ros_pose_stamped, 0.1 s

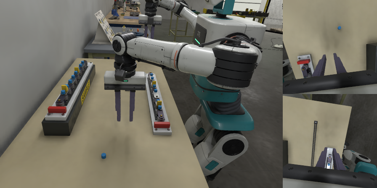R 365 -302 188, 0 0 -100, -100 -9 0, 22. L 433 325 77, -1 -1 -100, 100 9 -1, 31. Base. Camera 372 912 479, 1 -89 -46, -100 -4 5
right_pose: {position: {x: 0.3649, y: -0.3019, z: 0.1876}, orientation: {x: 0.737, y: -0.676, z: 0.000, w: 0.000}}
right_gripper: {position: 0.0221}
left_pose: {position: {x: 0.4333, y: 0.3251, z: 0.0771}, orientation: {x: 0.675, y: 0.738, z: -0.008, w: 0.001}}
left_gripper: {position: 0.0311}
base: {forward: 0.0000, left: 0.0000, turn_left: 0.000}

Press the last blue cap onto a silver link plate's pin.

right_pose: {position: {x: 0.3647, y: -0.3021, z: 0.1874}, orientation: {x: 0.737, y: -0.676, z: 0.000, w: 0.001}}
left_pose: {position: {x: 0.4593, y: 0.3846, z: 0.0685}, orientation: {x: 0.675, y: 0.738, z: -0.002, w: 0.000}}
